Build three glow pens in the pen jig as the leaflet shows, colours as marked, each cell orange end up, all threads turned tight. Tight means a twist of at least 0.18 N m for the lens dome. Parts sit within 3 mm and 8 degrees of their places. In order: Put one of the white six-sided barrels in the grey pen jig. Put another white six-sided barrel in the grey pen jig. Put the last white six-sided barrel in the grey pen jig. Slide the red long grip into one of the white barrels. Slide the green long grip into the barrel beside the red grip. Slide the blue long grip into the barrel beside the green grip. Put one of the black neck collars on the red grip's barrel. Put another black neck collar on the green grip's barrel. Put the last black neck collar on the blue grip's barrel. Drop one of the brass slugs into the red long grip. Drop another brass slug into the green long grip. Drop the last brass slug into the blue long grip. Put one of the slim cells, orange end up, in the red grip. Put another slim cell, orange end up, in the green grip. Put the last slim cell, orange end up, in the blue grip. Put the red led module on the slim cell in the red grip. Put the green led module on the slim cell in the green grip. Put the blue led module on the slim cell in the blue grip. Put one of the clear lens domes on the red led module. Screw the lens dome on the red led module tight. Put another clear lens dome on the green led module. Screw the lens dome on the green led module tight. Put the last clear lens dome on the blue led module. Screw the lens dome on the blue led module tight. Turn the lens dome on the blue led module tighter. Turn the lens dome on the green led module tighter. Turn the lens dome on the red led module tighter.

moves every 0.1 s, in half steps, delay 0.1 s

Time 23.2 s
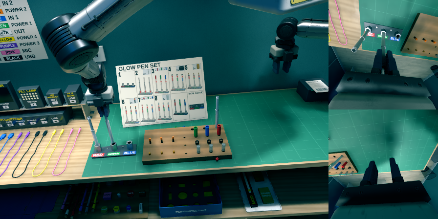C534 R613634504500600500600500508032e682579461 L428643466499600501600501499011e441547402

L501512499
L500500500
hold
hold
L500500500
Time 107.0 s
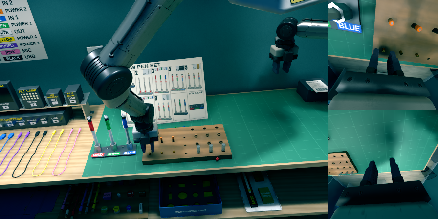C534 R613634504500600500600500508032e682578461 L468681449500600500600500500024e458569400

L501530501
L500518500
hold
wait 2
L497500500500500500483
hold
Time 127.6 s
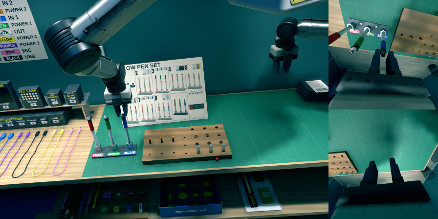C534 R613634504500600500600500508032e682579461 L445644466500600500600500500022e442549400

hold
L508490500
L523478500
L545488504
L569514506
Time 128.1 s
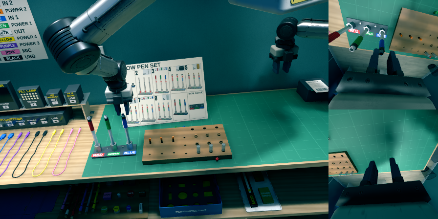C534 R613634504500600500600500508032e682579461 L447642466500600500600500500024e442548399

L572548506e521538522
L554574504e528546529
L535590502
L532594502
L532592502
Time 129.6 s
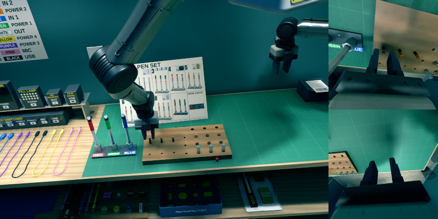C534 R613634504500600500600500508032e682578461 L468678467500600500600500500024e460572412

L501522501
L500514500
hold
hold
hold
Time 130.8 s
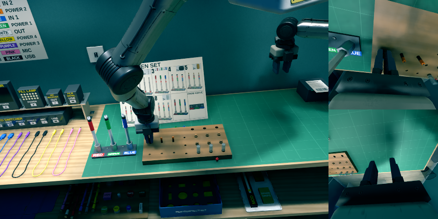C534 R613634504500600500600500508032e682578461 L468683467500600500600500500007e463574414

L499462501
L491436505
L480414514e449454479
L471404522e447446485
L467400526
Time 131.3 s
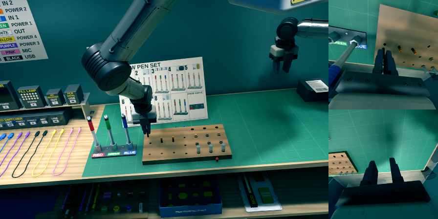C534 R613634504500600500600500508032e682579461 L466671468500600500600500500007e456568410

L467400526
L467400526
L463400528
L458404526
L443416516
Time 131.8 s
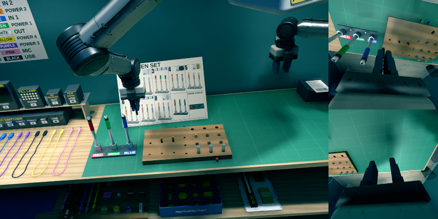C534 R613634504500600500600500508032e682579461 L458645474500600500600500500007e445555407

L424434501
L408458485
L400480474
L397496465
L397500465
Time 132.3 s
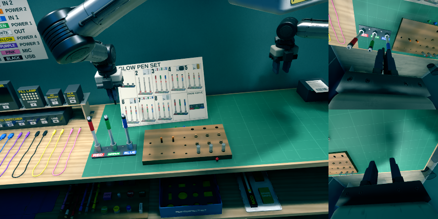C534 R613634504500600500600500508032e682579461 L438631474500600500600500500007e439544403

L397500465
L399504467
L418514473e498496510
L451528483
L480530494
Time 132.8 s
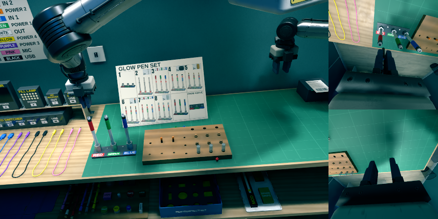C534 R613634504500600500600500508032e682579461 L413632466501600500600499500007e438542402

L496520499
hold
L500500500
hold
hold
hold
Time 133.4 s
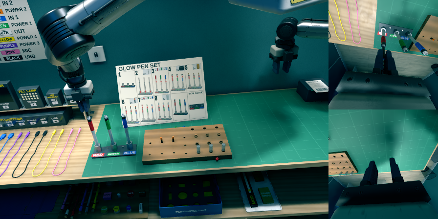C534 R613634504500600500600500508032e682579461 L410636466500600500600500500007e439543404

L500504500
L501506499
L503510500
L500512500
L500512500
L500512500
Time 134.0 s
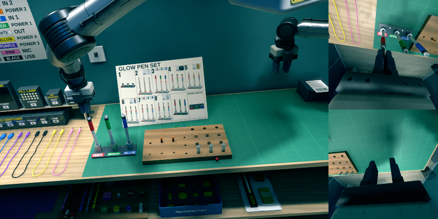C534 R613634504500600500600500508032e682579461 L411637466500600500600500500007e440545405

L500512500
L500512500
L500512500
L500512500
L500512500
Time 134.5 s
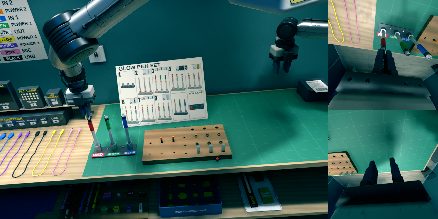C534 R613634504500600500600500508032e682579461 L411641465500600500600500500007e440547406

L500512500
L500512500
L500512500
L500508500
hold
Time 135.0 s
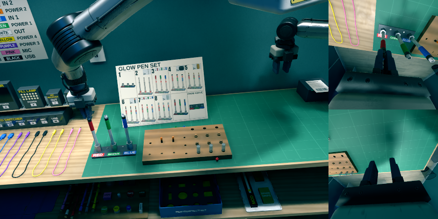C534 R613634504500600500600500508032e682579461 L411644465500600500600500500007e442549408

hold
L500500500500500500517
hold
hold
hold
hold
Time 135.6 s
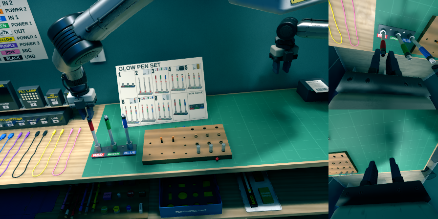C534 R613634504500600500600500508032e682579461 L411644465500600500600500500018e442549408

hold
hold
L511490500
L531476501
L561474503
L592482503
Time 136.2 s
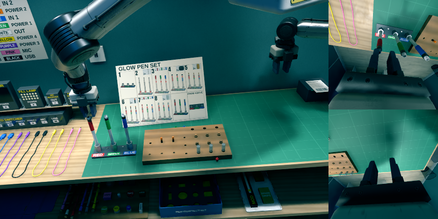C534 R613634504500600500600500508032e682579461 L415641466500600500600500500024e441547406

L613488505
L617488504
L616490505
L616490505
L616500505e508516503
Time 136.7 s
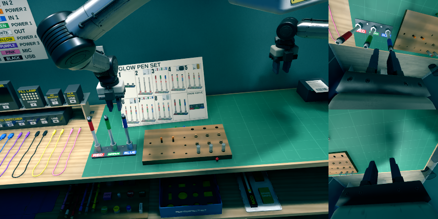C534 R613634504500600500600500508032e682579461 L443638466500600500600500500024e440545399

L613516505e514528512
L599544505
L583572503
L565592501
L557602501
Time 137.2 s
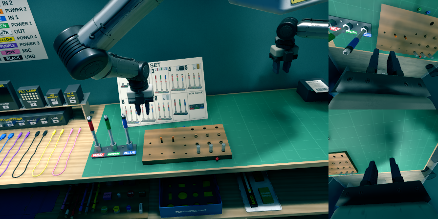C534 R613634504500600500600500508032e682579461 L468648467500600500600500500024e445554402

L551604501
L547602502
L537590501
L523572500
L510544499
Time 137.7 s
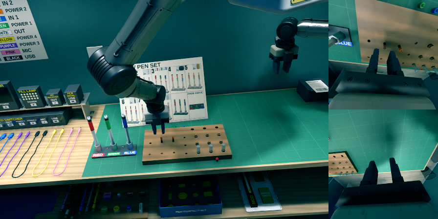C534 R613634504500600500600500508032e682579461 L480673467500600500600500500024e459571409

L503518500
hold
hold
L497510500
L497522500e508506514
L500528500e511510517
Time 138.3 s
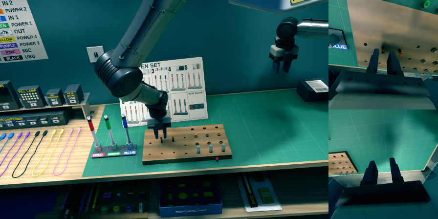C534 R613634504500600500600500508032e682579461 L480678467500600500600500500024e463574411

L500522503
L500514500
hold
L500500500
hold
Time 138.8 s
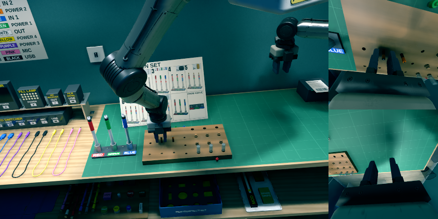C534 R613634504500600500600500508032e682579461 L480683467500600500600500500024e465576414

L500500500500500500484
hold
L500500500
hold
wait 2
L500500500500500500497
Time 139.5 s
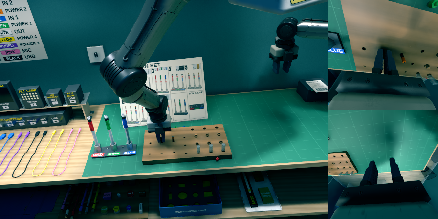C534 R613634504500600500600500508032e682579461 L480683467500600500600500500008e465576414

hold
L500494500
L499472501
L491444503
L470422512
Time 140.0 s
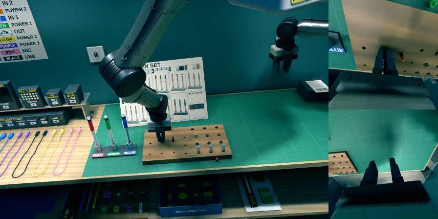C534 R613634504500600500600500508032e682579461 L480682467500600500600500500007e464575413

L450410520
L437406527
L433408528
L433410528
L432410527
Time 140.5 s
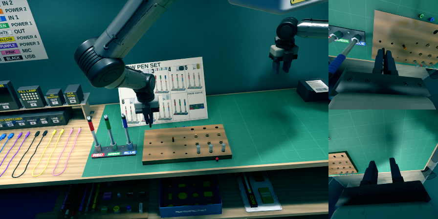C534 R613634504500600500600500508032e682579461 L470661471500600500600500500007e452563409

L425414517
L416422505e462442487
L407438484e467442477
L402452467e471446467
L402464453
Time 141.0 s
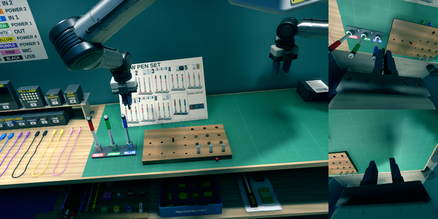C534 R613634504500600500600500508032e682579460 L448638475500600500600500500007e442549405

L406474451
L431500463
L461524479
L487524493
hold
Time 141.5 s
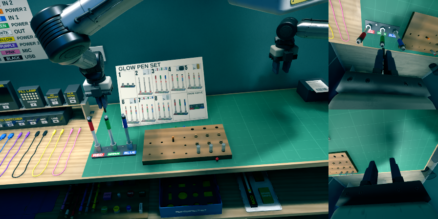C534 R613634504500600500600500508032e682579461 L428634466500600500600500500007e439542399

L499500499500500503500
hold
hold
hold
L499504501
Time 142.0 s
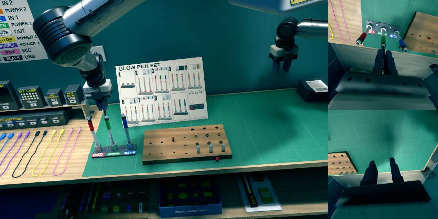C534 R613634504500600500600500508032e682579461 L428636465500600500600500500007e439543399

L500508500
L500510500
L500510500
L501512501
L501512501
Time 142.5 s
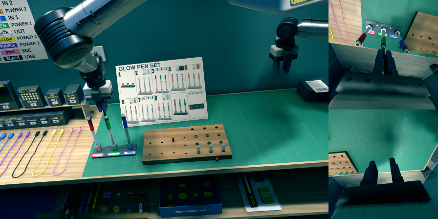C534 R613634504500600500600500508032e682579461 L428637465499600500600501500007e439544400

L500512500
L499512499
L500512500
L500512500
L500512500
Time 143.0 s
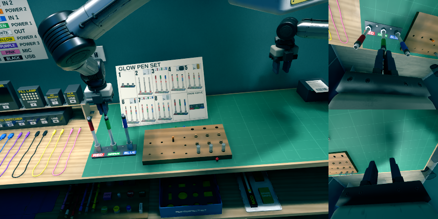C534 R613634504500600500600500508032e682579461 L428641466500600500600500500007e440546401

L501512499
L501512499
L500512500
L499510501
hold
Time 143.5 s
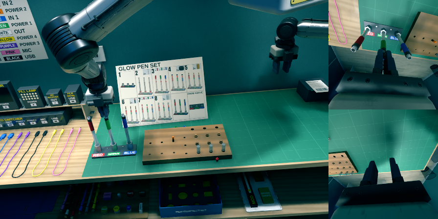C534 R613634504500600500600500508032e682579461 L428644465500600500600500500007e441547402

L500500500
hold
L500500500500500500517
hold
hold
hold
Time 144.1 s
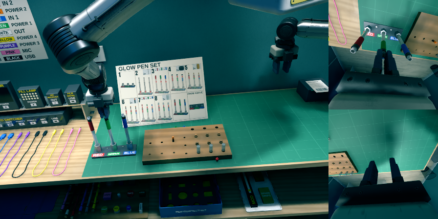C534 R613634504500600500600500508032e682579461 L428644466500600500600500500014e441548402

hold
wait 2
L511490500
L531474501
L562468501
L592474503
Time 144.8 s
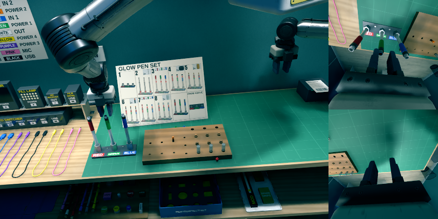C534 R613634504500600500600500508032e682579461 L431642466499600500600501500024e441547401

L613486505
L617494504
L615512504e514526509
L607536505e522540520
L598562503
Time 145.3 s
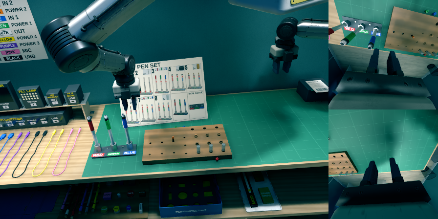C534 R613634504500600500600500508032e682579461 L455638466499600500600501500024e442549399

L588580502
L581588503
L576588504
L578588503
L576588501
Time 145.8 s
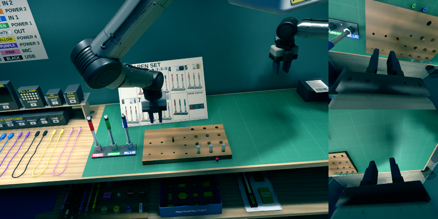C534 R613634504500600500600500508032e682579461 L480659467500600500600500500024e453565406

L561578503
L538564502
L514542500
hold
hold
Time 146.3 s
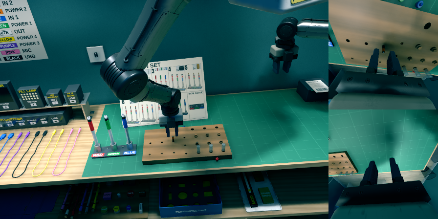C534 R613634504500600500600500508032e682579461 L493677467500600500600500500024e466577411

L500500500
hold
L500508500
L500518500
L500526500
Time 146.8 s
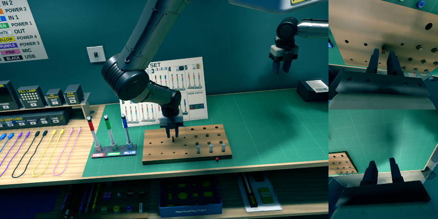C534 R613634504500600500600500508032e682579461 L493677467499600500600501500024e467577411

L501526499
L499516499
L500506500
hold
hold
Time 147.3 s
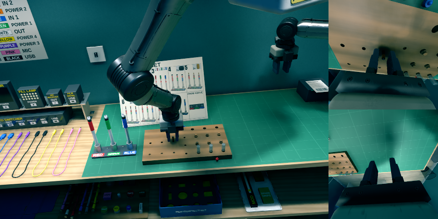C534 R613634504500600500600500508032e682579461 L493683466500600500600500500024e470579413

L500500500500500500484
hold
hold
hold
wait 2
L500500500500500500497
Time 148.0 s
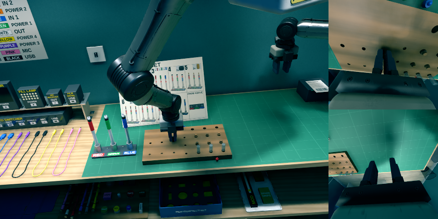C534 R613634504500600500600500508032e682579461 L493683467500600500600500500007e470579413

hold
hold
L500486500
L500462500e473482490
L486438500e456468484
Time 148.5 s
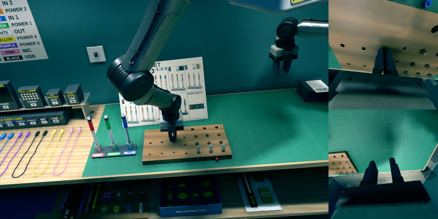C534 R613634504500600500600500508032e682579461 L493682467500600500600500500007e469579413

L469422499
L448418498
L432424496
L419430497
L418432498
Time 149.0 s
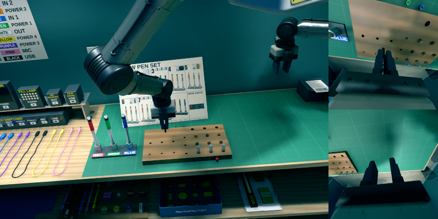C534 R613634504500600500600500508032e682579461 L484663466499600500600501500007e456568407

L419432497
L421432496
L419432497
L419432497
L422434497
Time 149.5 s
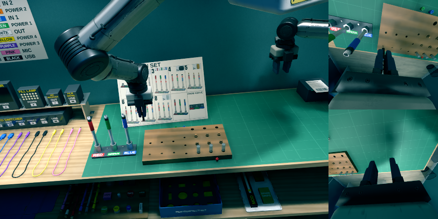C534 R613634504500600500600500508032e682579461 L465647466499600500600501500007e445553401

L422436497
L436460497
L459496498
L482518498
hold
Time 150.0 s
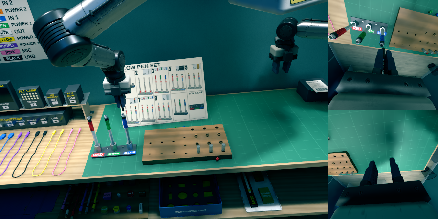C534 R613634504500600500600500508032e682579461 L447634466500600500600500500007e440544397

hold
hold
hold
L500502500
L501506501
L501508501
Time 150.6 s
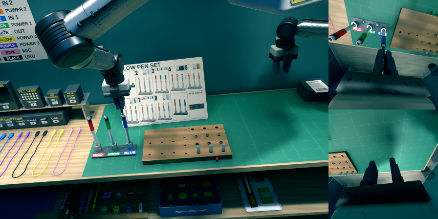C534 R613634504500600500600500508032e682579461 L445636465500600500600500500007e440544398

L501510501
L500512500
L500512500
L500512500
L500512500e498500507
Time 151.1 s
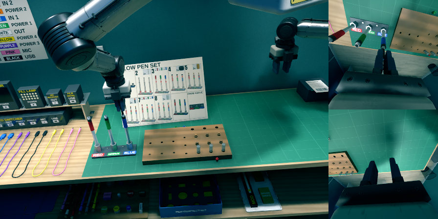C534 R613634504500600500600500508032e682579461 L445638466500600500600500500007e441546398

L500512500
L499510501
L500512500
L501514499
L501512499
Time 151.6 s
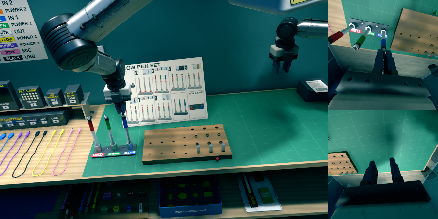C534 R613634504500600500600500508032e682579461 L445642466500600500600500500007e441547400

L500512500
L500510500
L500506500
hold
hold
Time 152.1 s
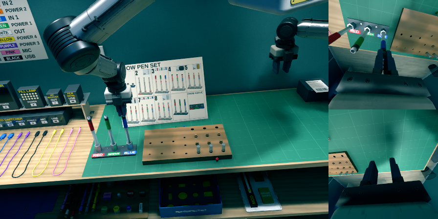C534 R613634504500600500600500508032e682579461 L446644466500600500600500500007e442549401

L500500500501500499520
hold
L500500500500500500500
hold
hold
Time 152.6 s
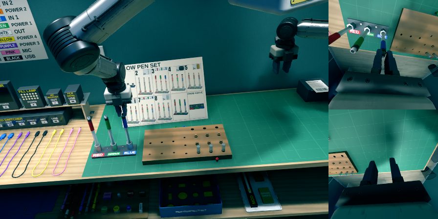C534 R613634504500600500600500508032e682579461 L445644466500600500600500499016e442549401

hold
hold
L513494496
L534484489
L564490477
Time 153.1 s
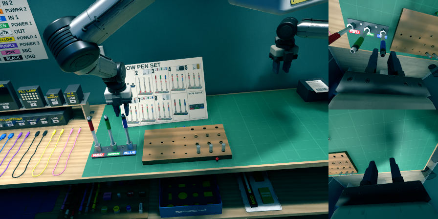C534 R613634504500600500600500508032e682579461 L446644466500600500600500499027e442548400

L591504471
L610518464
L612520464
L611520465
L611520465
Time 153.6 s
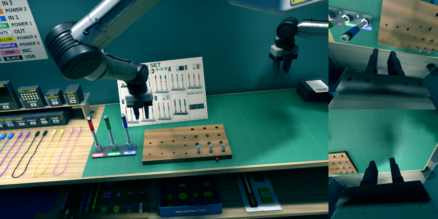C534 R613634504500600500600500508032e682579461 L466644459500600500600500499027e444551395

L608528465
L605536465
L602548468
L598556469
L595562469e556556507
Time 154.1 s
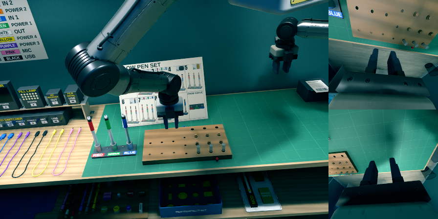C534 R613634504500600500600500508032e682579461 L496653448500600500600500500027e454563393

L594564471
L594564471
L594564468
L593564469
L590564472
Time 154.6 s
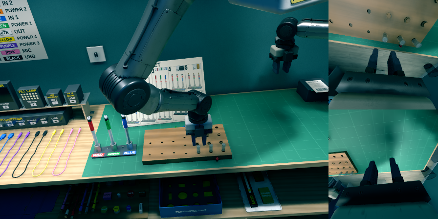C534 R613634504500600500600500508032e682579461 L520670440500600500600500499027e470578394

L573560477
L543554484
L516536493
hold
hold
